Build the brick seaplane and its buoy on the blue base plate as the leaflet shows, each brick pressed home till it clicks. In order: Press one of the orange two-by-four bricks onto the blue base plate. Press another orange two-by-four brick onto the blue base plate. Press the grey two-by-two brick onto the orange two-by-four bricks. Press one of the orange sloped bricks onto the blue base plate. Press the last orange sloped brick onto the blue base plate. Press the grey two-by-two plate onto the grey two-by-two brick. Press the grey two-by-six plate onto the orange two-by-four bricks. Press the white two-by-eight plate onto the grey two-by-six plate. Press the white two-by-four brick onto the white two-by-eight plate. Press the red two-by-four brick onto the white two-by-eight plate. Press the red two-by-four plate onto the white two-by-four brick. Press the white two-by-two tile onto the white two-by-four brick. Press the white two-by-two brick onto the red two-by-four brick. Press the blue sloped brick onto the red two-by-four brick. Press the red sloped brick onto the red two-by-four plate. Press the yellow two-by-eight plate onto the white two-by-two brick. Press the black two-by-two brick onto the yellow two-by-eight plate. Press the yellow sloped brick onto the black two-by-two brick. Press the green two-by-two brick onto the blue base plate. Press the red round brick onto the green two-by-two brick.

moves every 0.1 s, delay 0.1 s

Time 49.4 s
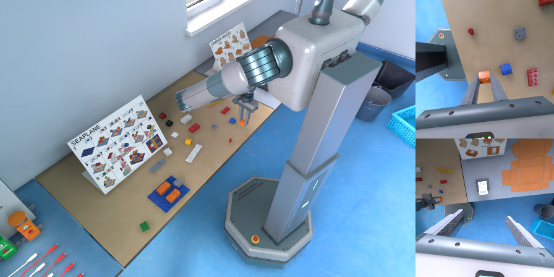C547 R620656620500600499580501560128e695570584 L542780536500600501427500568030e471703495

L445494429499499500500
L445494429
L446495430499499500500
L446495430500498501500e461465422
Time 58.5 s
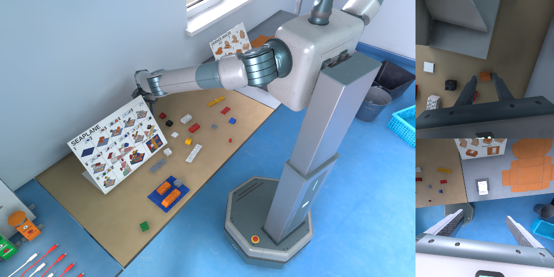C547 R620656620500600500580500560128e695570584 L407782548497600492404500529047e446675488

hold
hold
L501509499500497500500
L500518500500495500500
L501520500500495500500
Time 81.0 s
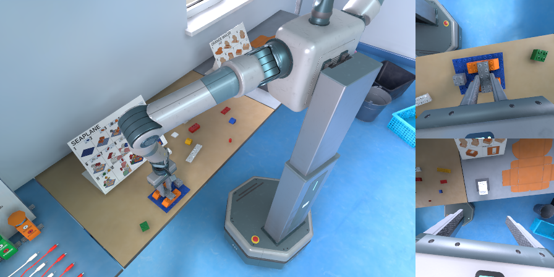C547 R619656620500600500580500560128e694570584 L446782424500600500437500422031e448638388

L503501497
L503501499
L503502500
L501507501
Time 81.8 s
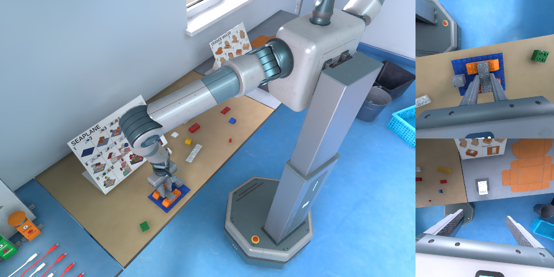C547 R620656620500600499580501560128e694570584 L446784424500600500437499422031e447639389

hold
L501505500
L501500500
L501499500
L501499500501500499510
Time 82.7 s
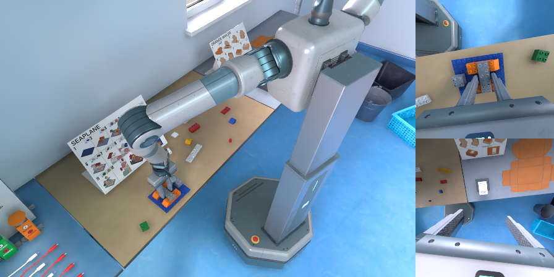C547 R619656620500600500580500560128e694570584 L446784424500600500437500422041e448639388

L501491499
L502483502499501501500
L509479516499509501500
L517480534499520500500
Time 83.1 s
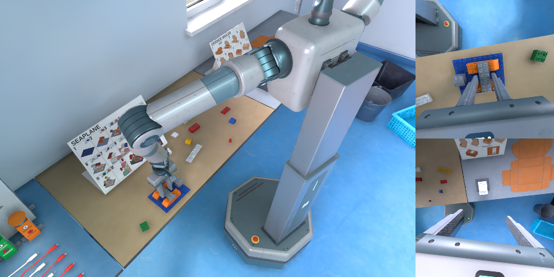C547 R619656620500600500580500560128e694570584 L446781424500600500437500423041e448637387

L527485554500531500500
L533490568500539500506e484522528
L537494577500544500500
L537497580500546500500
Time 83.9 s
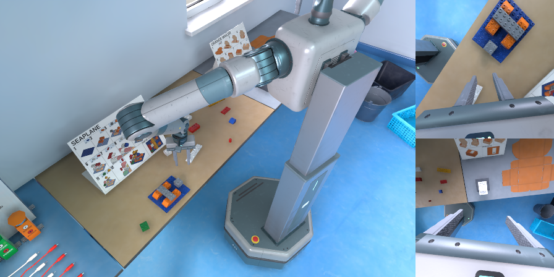C547 R619656620500600500580500560128e694570584 L464776465500600499400500492047e439652408

L532512565500538500500
L525514550500529500500
L516511530500518500500
hold
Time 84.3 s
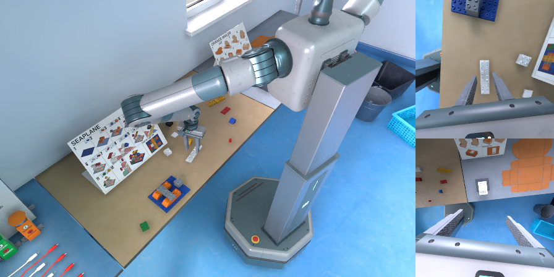C547 R619656620500600500580500560128e695570584 L475780487500600499407500536047e435662432

L503502505
hold
hold
hold
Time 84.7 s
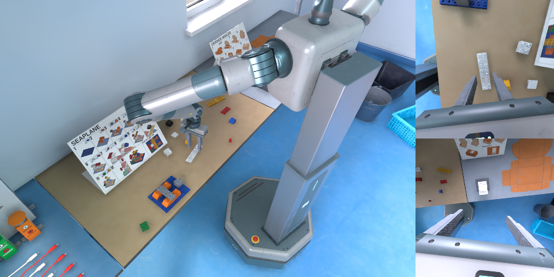C547 R620656620500600500580500560128e695570584 L476782491499600500410500543047e435664437

hold
L500513499
L500524498501501499500
L500525498
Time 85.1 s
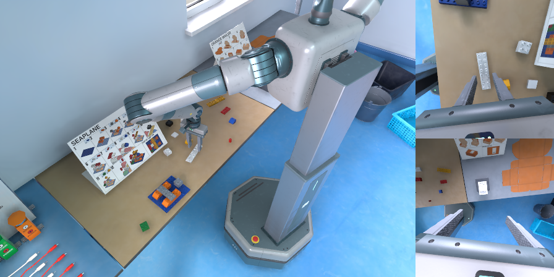C547 R619656620500600500580500560128e695570584 L476783491500600500410500543047e435665437

L501518498e502508507
L501509499500500500500
L501504499500500500460
L500501499500500500460
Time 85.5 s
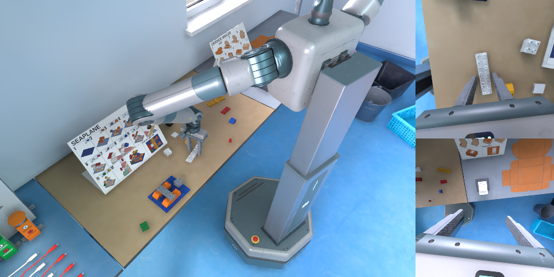C547 R619656620500600500580500560128e695570584 L476790491501600500410500544047e436668439

L500500499500500500461
hold
L500499499
L500497499
L499493497
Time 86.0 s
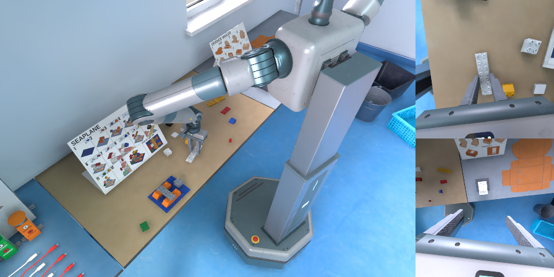C547 R619656620500600500580500560128e695570584 L476790491501600500410500544031e436668439

L494483486500501500500
L488473471500503500500
L481470453500505500500
L476472439500507500500
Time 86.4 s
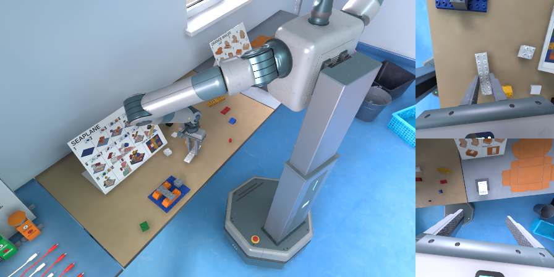C547 R619656620500600499580501560128e695570584 L474784486500600500411500546031e435664435

L472477431500507500500
L470482427500508500500
L470487426500508500500
L469490425500508500500
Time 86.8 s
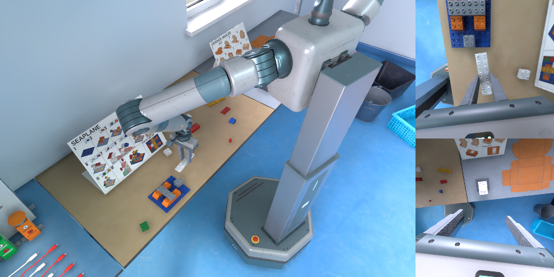C547 R619656619500600500580500560128e695570584 L465777464500600500415500553031e437652412

L470495425500508500500
L471500428500508500500
L476507441500506501500
L482512456500505501500
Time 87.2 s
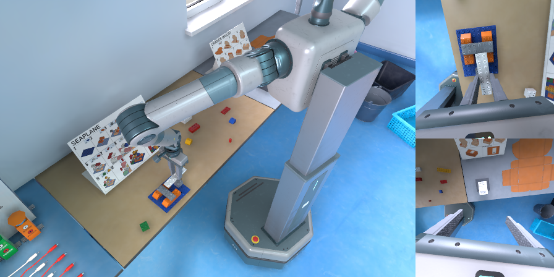C547 R619656620500600500580500560128e695570584 L456776440501600501420500560031e445641393

L489511474
hold
hold
hold
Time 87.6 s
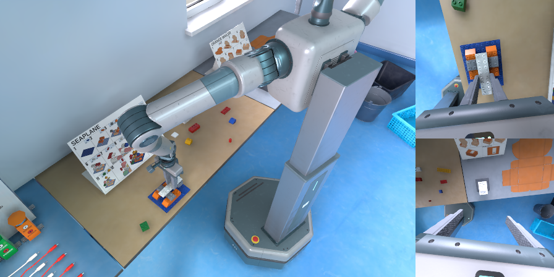C547 R619656620500600500580500560128e694570584 L452779432500600501422500563031e447639389

hold
L502502499
L502505500
L502506501
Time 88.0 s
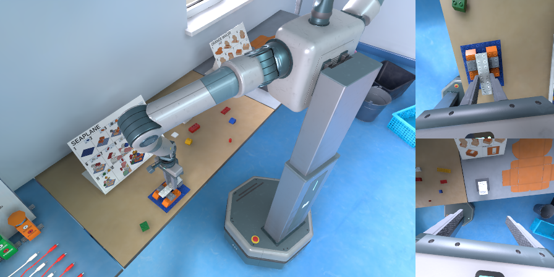C547 R619656620500600500580500560128e694570584 L452780431500600500422500563031e447639389

L502503502
L500501502
L499500500
L498500499
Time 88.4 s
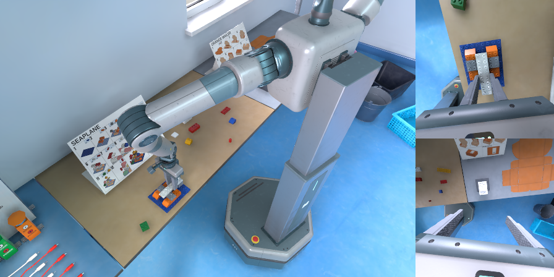C547 R619656620500600500580500560128e694570584 L452781432500600500422500563031e446640390

L499500497
L501500497
L503500498
L503500500
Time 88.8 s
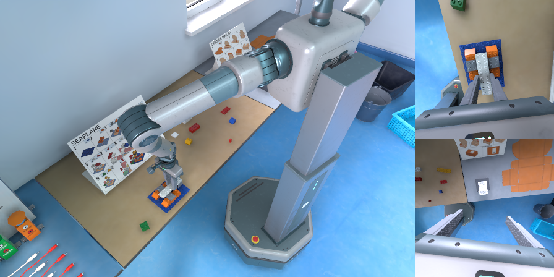C547 R619656620500600500580500560128e694570584 L452781432500600501422500563031e447640390

L503502501
L501507501
L501513501
L501514501
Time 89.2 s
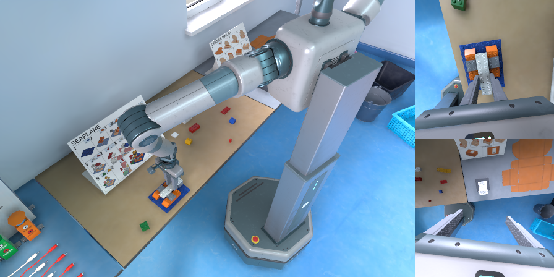C547 R620656620500600500580500560128e694570584 L452781431500600500422500563031e446640390

hold
hold
L501511500500500499500
hold
hold
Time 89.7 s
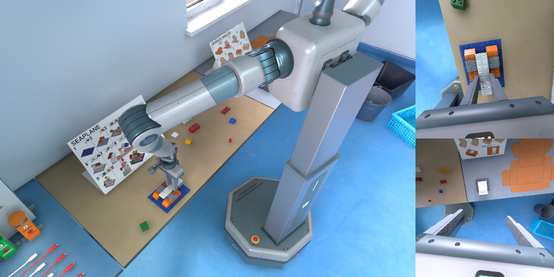C547 R620656620500600499580501560128e694570584 L452782432499600500422500563031e446641391

hold
L501505500
L501500499
L501499499
L501499499501500499510
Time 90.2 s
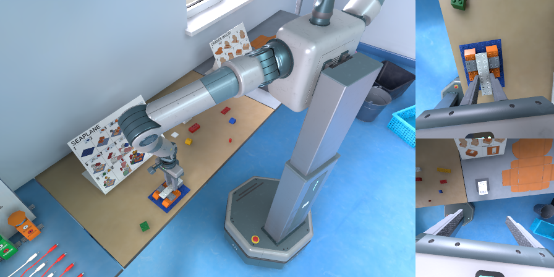C547 R620656620500600499580501560128e694570584 L452782432500600500422500563031e446641391

hold
hold
hold
L502498500500500500500
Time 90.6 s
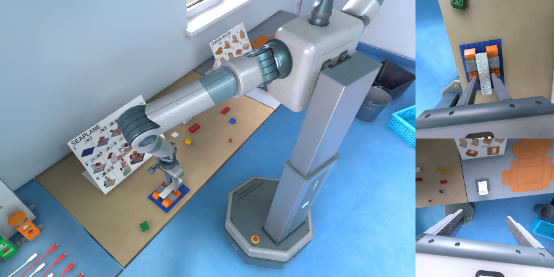C547 R619656620500600500580500560128e694570584 L452782432500600500422500563041e446640391

L501491500
L501484503500500501500
L502481520
L504482541
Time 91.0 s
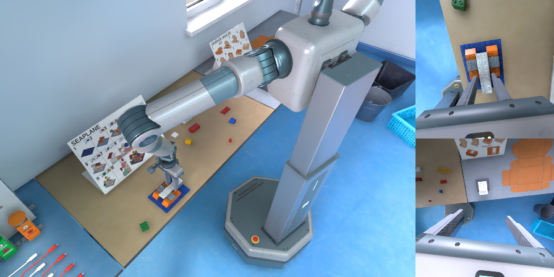C547 R619656620500600500580500560128e694570584 L452780432500600500422500563041e447639389

L506486564
L508491579500500500506
L508495587
L509497591
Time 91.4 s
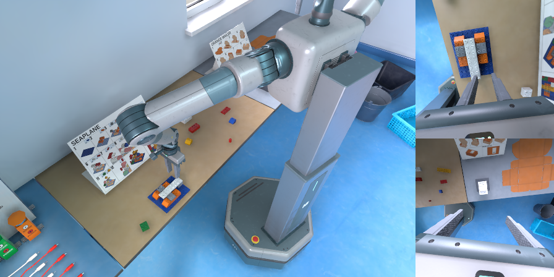C547 R619656619500600500580500560128e694570584 L454775448500600500422500563042e443642395

L509498591e477529572
L510499592
L510500591500501500500
L509501591
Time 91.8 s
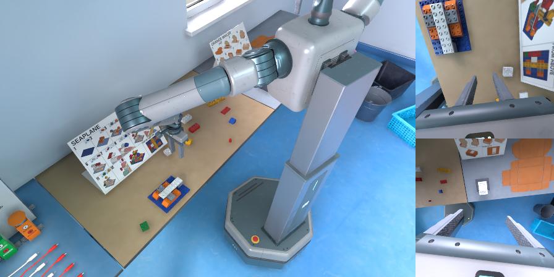C547 R619656620500600500580500560128e694570584 L456775478500600500422500563047e436652417

L509502592e494521583
L509503592
L509504592
L509505591
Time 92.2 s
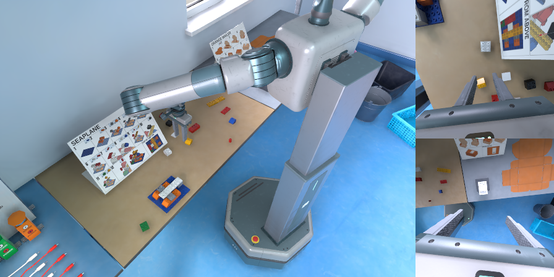C547 R619656620500600500580500560128e695570584 L458776508500600500423500563047e432659443

L510507590
L509509588e521517580
L508511575
L506512559501501501500
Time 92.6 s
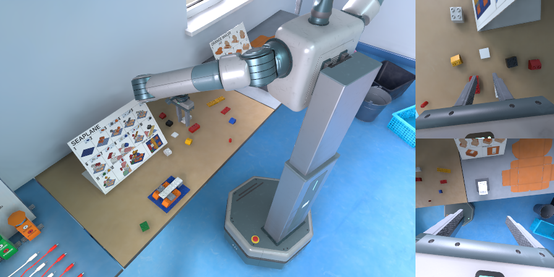C547 R619656620500600500580500560128e695570584 L460778537500600499423501563047e436666469

L504509536
hold
hold
hold
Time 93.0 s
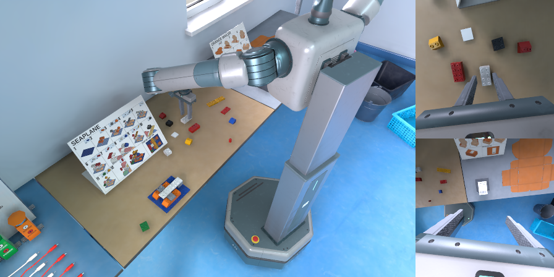C547 R620656620500600499580501560128e695570584 L462782553500600499423500564047e442669483

hold
L500500500
hold
L500506500
